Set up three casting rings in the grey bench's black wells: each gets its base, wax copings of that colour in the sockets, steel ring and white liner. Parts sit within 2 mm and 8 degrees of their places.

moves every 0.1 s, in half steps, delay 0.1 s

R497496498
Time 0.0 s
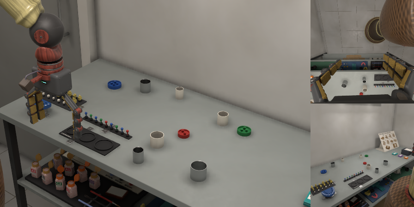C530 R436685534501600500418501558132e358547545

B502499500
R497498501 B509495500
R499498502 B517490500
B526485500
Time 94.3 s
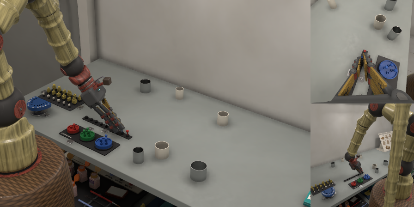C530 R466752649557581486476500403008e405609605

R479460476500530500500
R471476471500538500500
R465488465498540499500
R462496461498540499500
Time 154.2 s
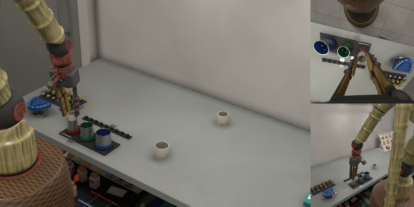C530 R424741652505599514407500537031e395592580

R501506498
R499508497
R499508497
R499508497
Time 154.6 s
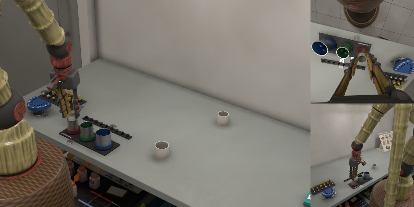C530 R424743652505599514407500537031e395593582

R502504497
hold
hold
hold
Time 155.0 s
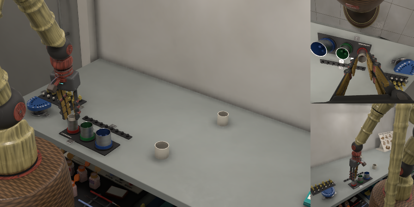C530 R424744652505599514407500537031e396593582

hold
hold
hold
R501498498
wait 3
R502496497500500500510
R502496497500500500508
R499498497
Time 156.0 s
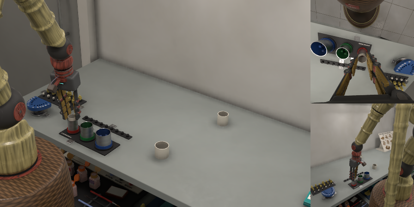C530 R424744652505599513407500537031e396593583

R499498497
hold
hold
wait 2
R499488497
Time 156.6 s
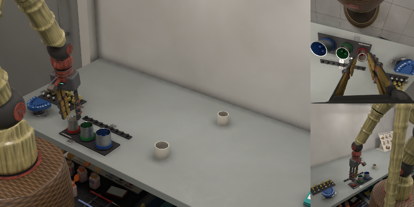C530 R424744652505599513407500537040e396593583

R504478498500500500519
R528472500
R556476503
R584486508497500501500
